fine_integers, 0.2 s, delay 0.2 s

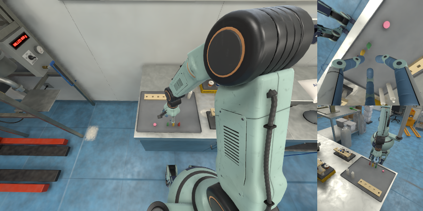R 361 147 117, 0 -1 -100, 98 20 -1, 31, tips 0 -24 146, 20 11 146, -21 12 146. Base. Camera 40 212 782, 52 2 -85, 3 -100 0
36099,14704,11715,19895,24253,-167,3147,0,-2371,14641,2047,1144,14638,-2089,1191,14638,0,0,0

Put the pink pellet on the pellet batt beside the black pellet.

34545,23351,8161,19923,24314,-83,3156,0,-2379,14639,2051,1157,14633,-2093,1205,14634,-2,0,0
